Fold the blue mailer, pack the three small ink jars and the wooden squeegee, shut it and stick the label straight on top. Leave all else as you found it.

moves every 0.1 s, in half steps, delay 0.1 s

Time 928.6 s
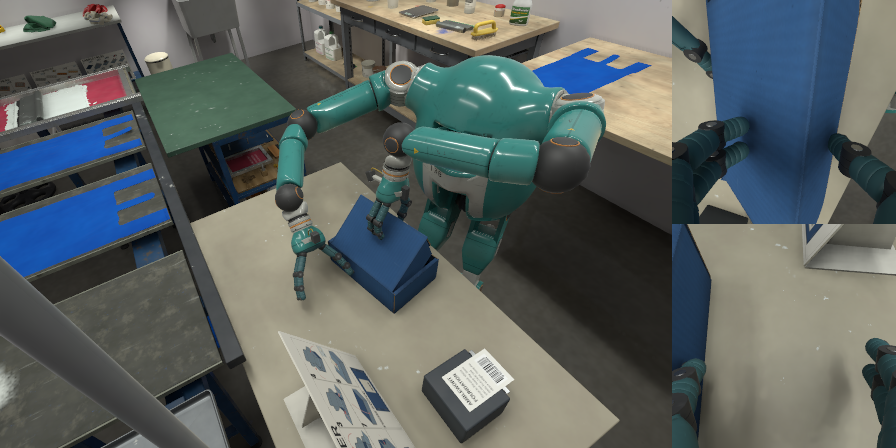C544 R475692395534570437418489444126t500426646i512574646m488574646e460641507 L516667416488599489576516563062t500544645i512465646m488464646e584602382

L487512490500500502500
Rt500497498 L486512488503500496500t500496500e491504505
L493516493
L500518500t500495500i500501500
L507520505497500504500t500492499i500505499m500504499
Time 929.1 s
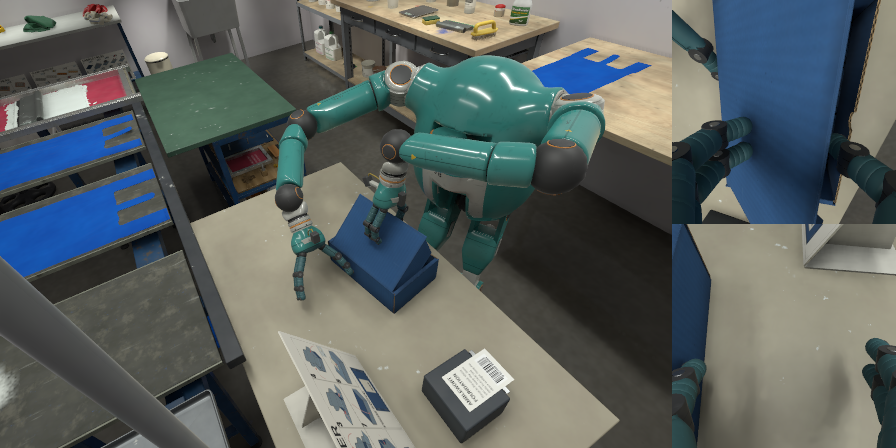C544 R475692395534570437418489444126t500426645i512574646m488574646e460641507 L514670415488599490576515564060t500543645i512466646m488466646e583603382

L509522507493500507500t500493500i500504500m500504500
Rt500496499 L511526509491500509500
L516526512491500511500
L516524512491500509500
L516520512493500507500
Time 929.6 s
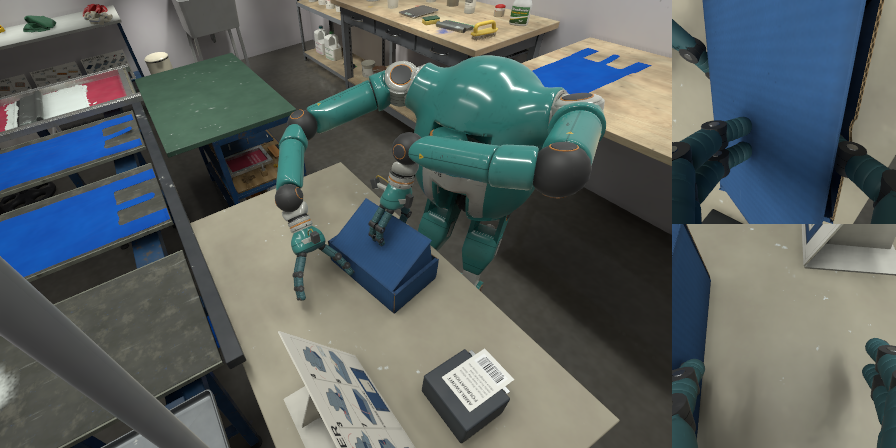C544 R475692395534570437418489444126t500424645i512574646m488574646e460641507 L516674417479596482574527562058t500541646i512466647m488466647e585604381

L513518510495500507500
L509516507497500504500
Rt500500499 L507510505
L504506503
Rt500501500
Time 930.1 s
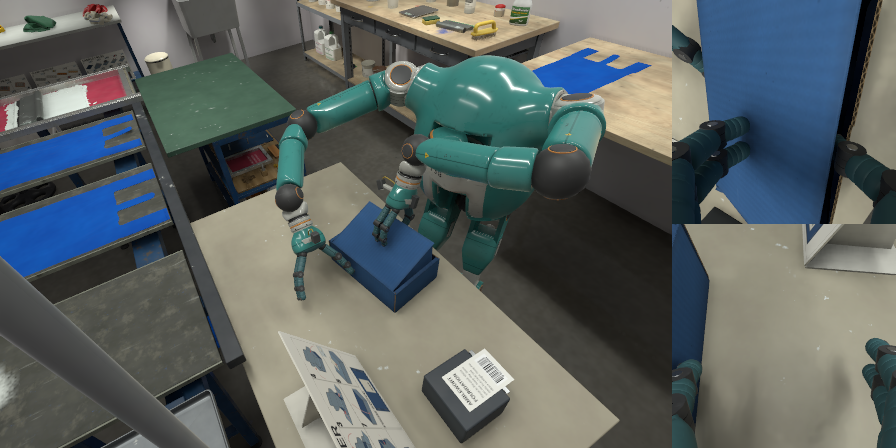C544 R475692395534570437418489444126t500423644i512574646m488574646e460641507 L518677418473594477572535560060t500541646i512464647m488464647e585605381

Rt500502501
L502506502503500496500t500497499i500505499m500506499
L506506503510500487500t500499500i500502500m500502500
L509506505516500480500t500501500i500499500m500499500
L509508505519500475500t500501500i500498500m500498500
L509512505521500473500t500501500e492510503
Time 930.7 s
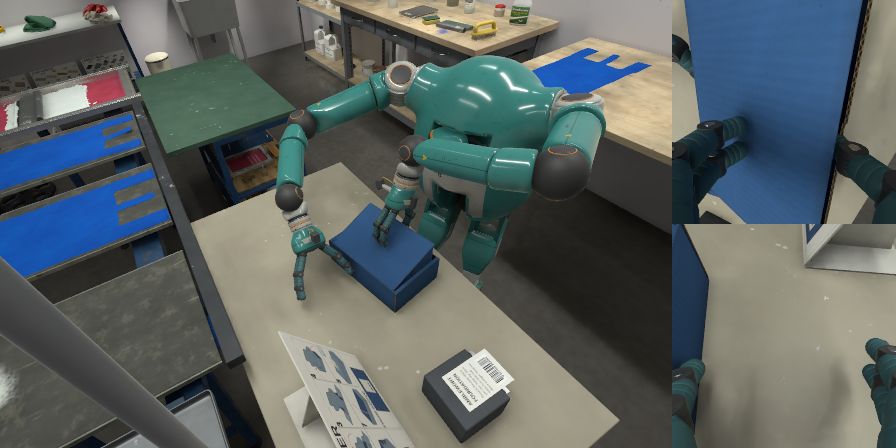C544 R475692396534570437418489444126t500425645i512574646m488574646e460641507 L519677419482597485574524562067t500544646i512460647m488460647e584606380

R500500500 L506514503523500473500i500501500m500501500
L504512501521500475500t500496500i500504500m500504500
L504514501516502480500t500490499i500508499m500508499
L502514502510500487500t500485498i500512498m500512498
L502510502507500491500t500501500i500498500m500498500
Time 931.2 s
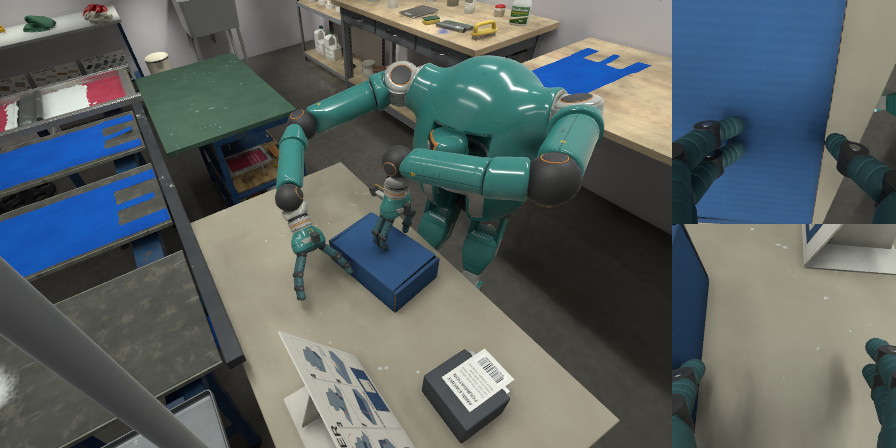C544 R475692395534570437418489444126t500425645i512574646m488574646e460641507 L521680420502600501577498564059t500539645i512463646m488463646e582610381

Li500494501m500493501
Lt500508501i500490501m500490501
L500504500500500500500i500491501m500490501
Li500492500
R496500499 L498502498t500496500i500502501m500502501
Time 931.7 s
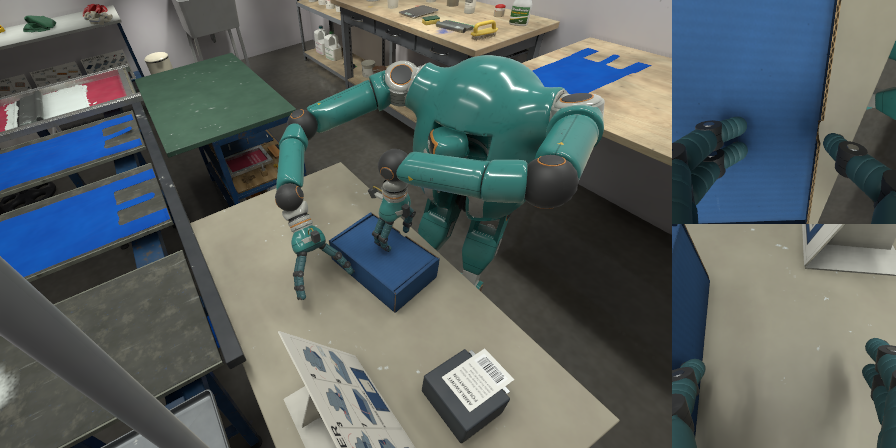C544 R475692396534570437418489444126t500425645i512574646m488574646e460641507 L521681421504600503577495564063t500542646i512461646m488461646e582611381

R479492497 L498484498t500488500i500511500m500511500
R465484496500502500500 L498464498t500488500m500512500
R468480502 L500454498t500488500i500512500m500512500
R475480511 L500460500t500497500i500502500m500502500
R475468523 L500476502t500489497i500509498m500508498
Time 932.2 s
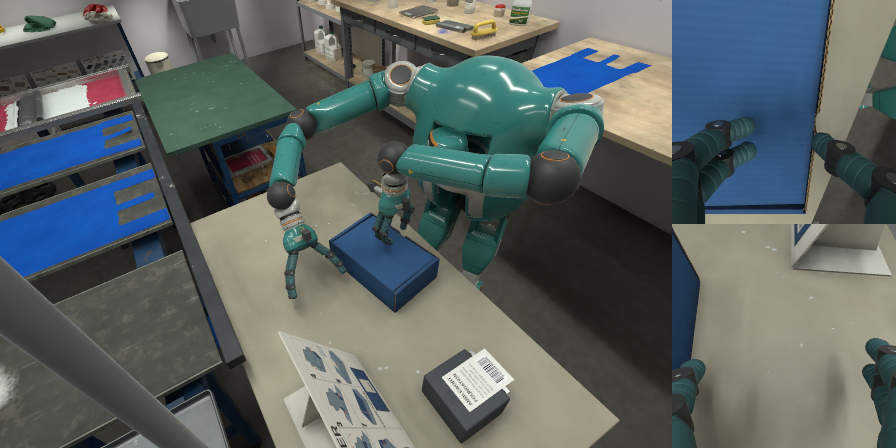C544 R469688396533570437417489445126t500425645i512574646m488574646e459639507 L521673420504600503577495564040t500529646i512471647m488472647e583606382

R468452534 Lt500496500i500505500m500505500
R461440545 Lt500490497i500508498m500508498
R458434552 Lt500501501i500501501m500501501
R463442545 Lt500494499i500504499m500504499
R472456534 Lt500503502i500499501m500498501
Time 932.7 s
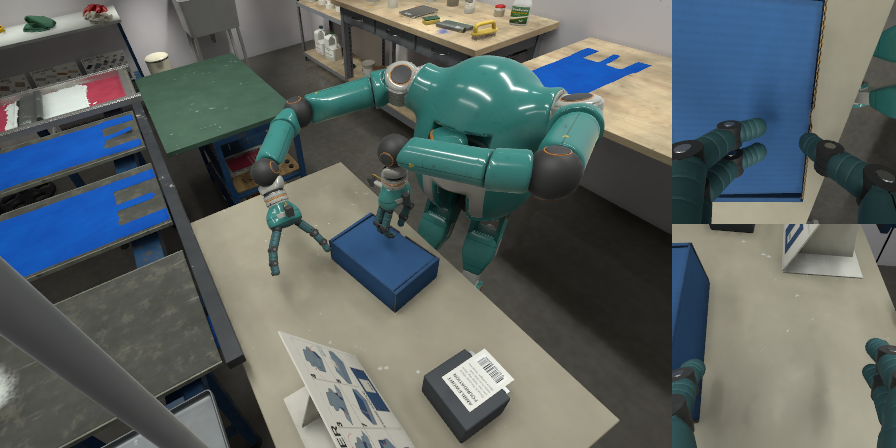C544 R459675405533570437417489445126t500425645i512574646m488574646e457633516 L521671421504600503577495564025t500521644i512478646m488479646e583606382

R484476516 Lt500503501
R495494505 Lm500498501
hold
hold
B499501500
B492505501
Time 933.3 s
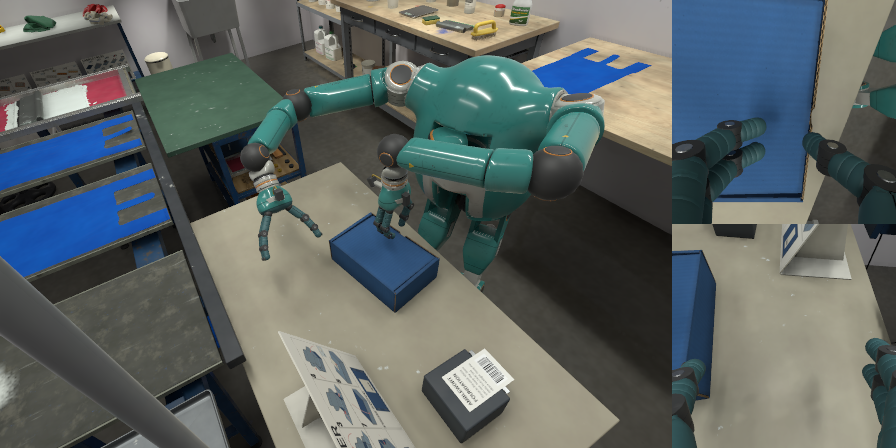C544 R455669410533570437417489445126t500425645i512574646m488574646e456630519 L521671421504600503577495564030t500524645i512477646m488477647e583606382

B480513503
B468521504
B461525505
B461525505
B468520504
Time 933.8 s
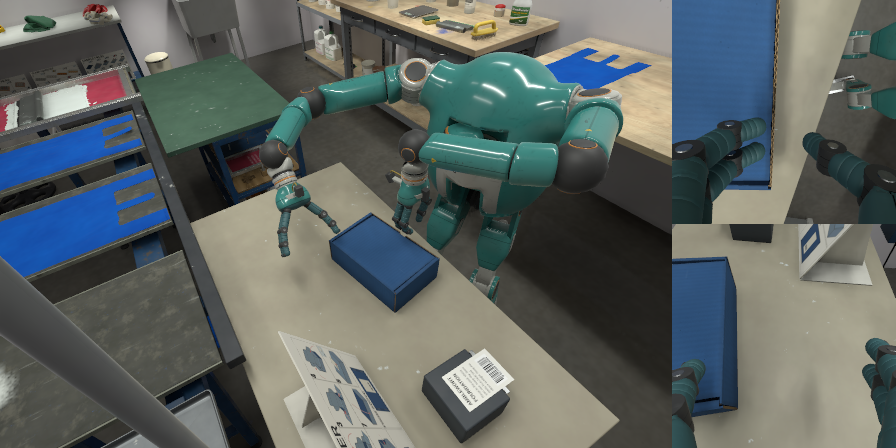C544 R474669413534570437418489444126t500425645i512574646m488574646e475630523 L539671425504600503576495565030t500524645i512477646m488477647e603606388

B481512503
hold
hold
hold
hold
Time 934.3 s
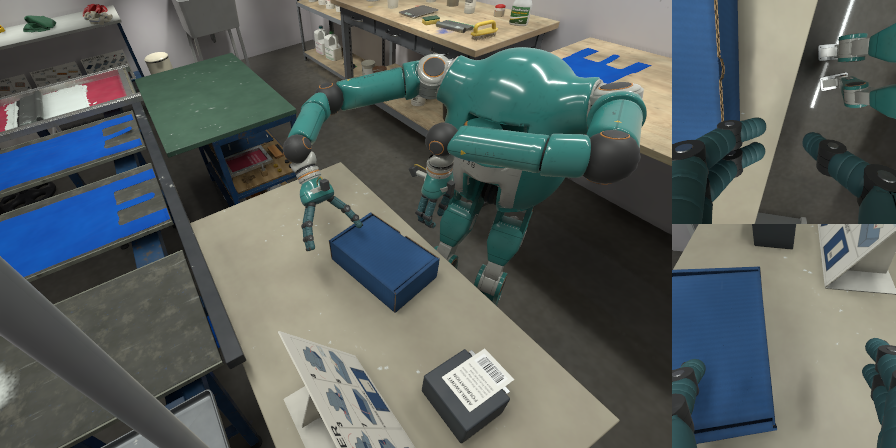C544 R481670415534570438418490443126t500425645i512574646m488574646e480630525 L546671427504600503576495565030t500524645i512477646m488477647e609606389

hold
hold
hold
hold
hold
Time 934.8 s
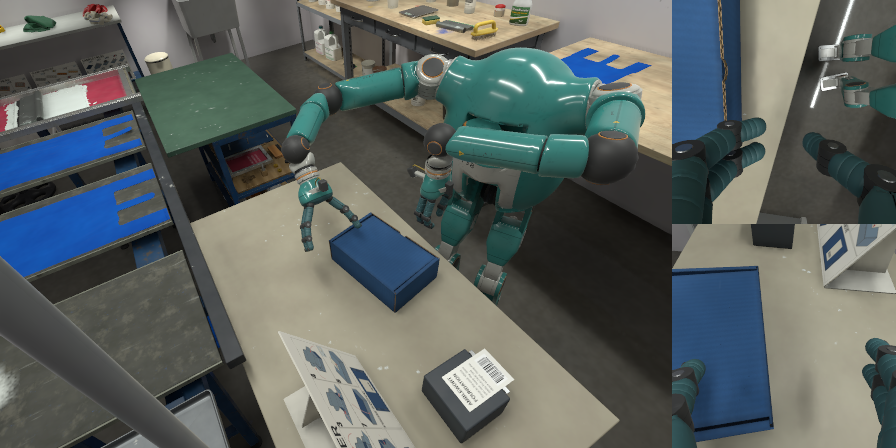C544 R481669415534570438418489443126t500425645i512574646m488574646e480630525 L547671427504600503576495565030t500524645i512477646m488477647e609606390

hold
L512502470491502511500
L526506436483504522500
L541508408478504533500
L549508389473504542500
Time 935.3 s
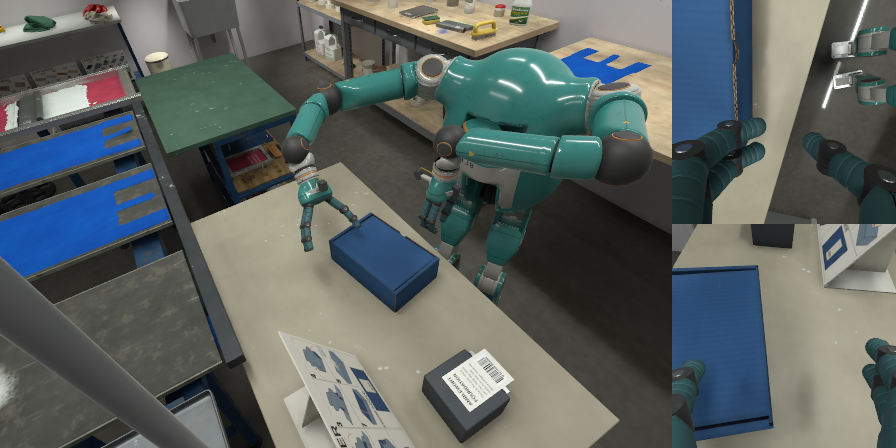C544 R481669415534570438418490443126t500425645i512574646m488574646e480630525 L549672420496600497576506564030t500524645i512477646m488477647e616605386

L551510381469506544500
L551512379467506544500e646512472
L551512377467506544500e649520485
L551512377467506544500e651530497
L551514375468506546500e641538513
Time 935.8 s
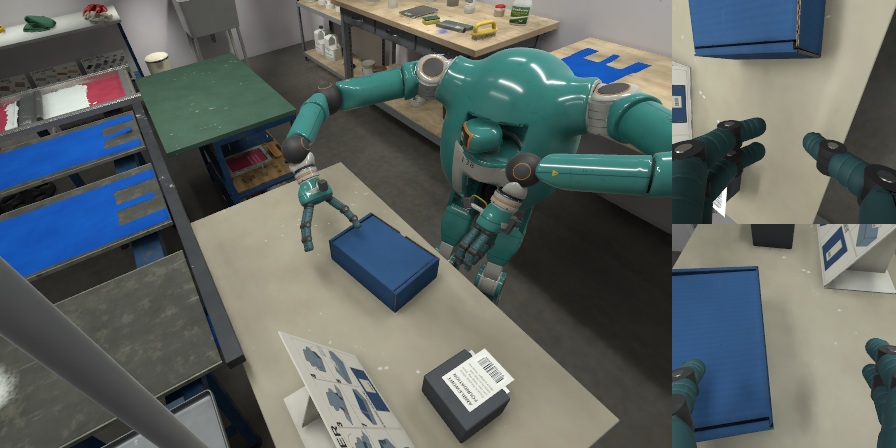C544 R481669415534570437418489443126t500425645i512574646m488574646e480630525 L562674387456585471567553552030t500524645i512477646m488477647e655608376

L549512377468506546500e628538524
L546510387469504542500
L542512398471504538500
L535510413476504531500
L529508428479504527500
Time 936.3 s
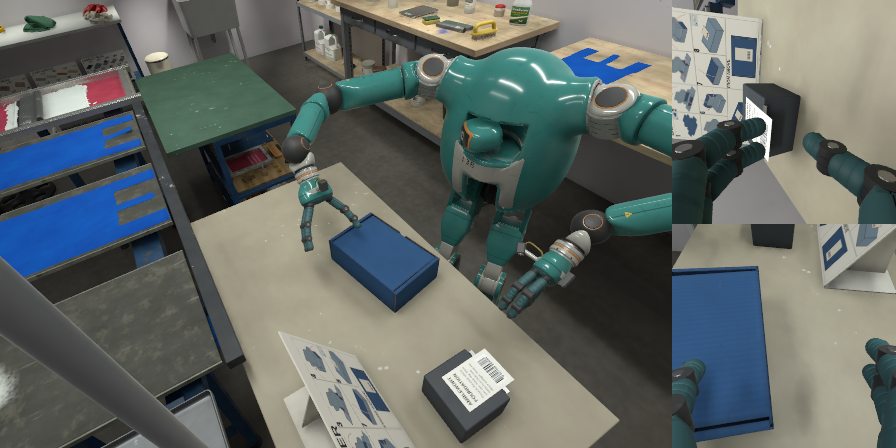C544 R482669415534570438418490443126t500425645i512574646m488574646e480630525 L576677353425546453538589526030t500524645i512477646m488477647e689621383

L520504451486502518500
L510504481
L500498496
hold
hold
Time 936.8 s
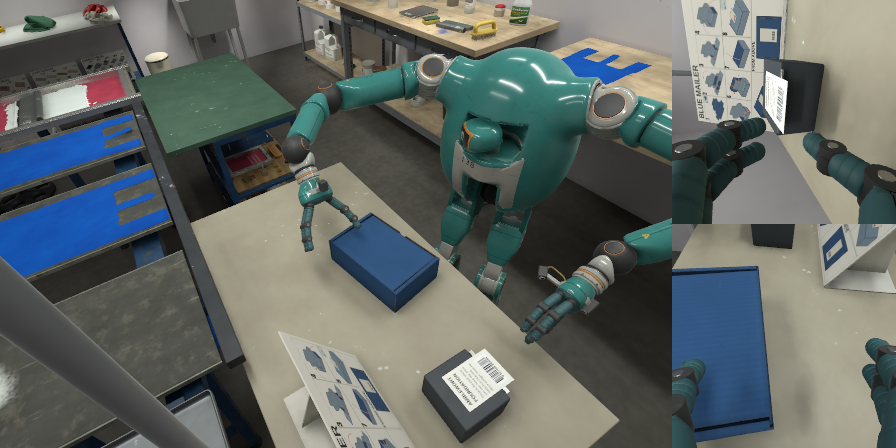C544 R482669415534570438418489443126t500425645i512574646m488574646e480630525 L580678345420535451529594518030t500524645i512477646m488477647e693626385

hold
L480510488500502500500
L463520478500504500500
L456526473500504500500e460528483
L456524473500504500500e458526483
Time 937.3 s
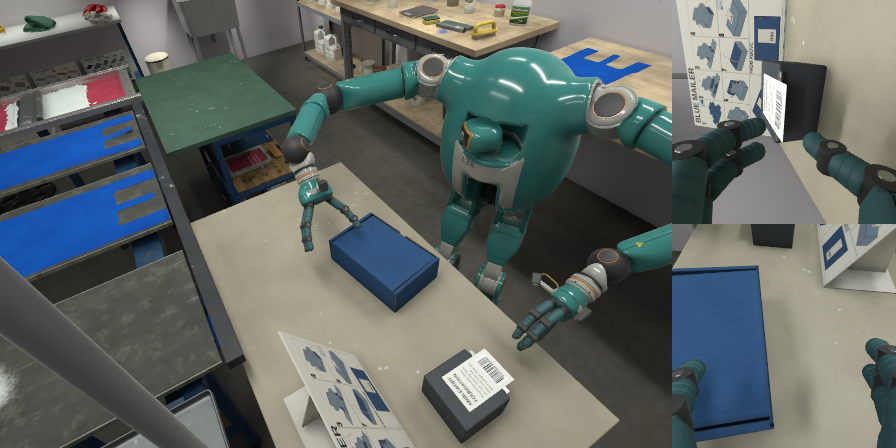C544 R482669415534570438418490443126t500425645i512574646m488574646e480630525 L573682341419535453530594518030t500524645i512477646m488477647e687631383

L461520477500504500500e462522487
L467514480e467518490
L472508483498502500500e471512494
L472506487
L474502487
